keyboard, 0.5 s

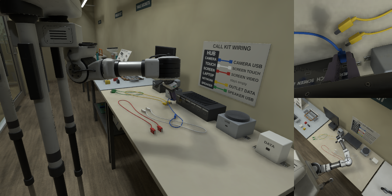R 184 376 1043, 33 93 15, -40 -1 92, 16. Base. Camera 425, 1 34 94, 100 -2 0

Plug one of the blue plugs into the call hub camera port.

> d12 w2 x8
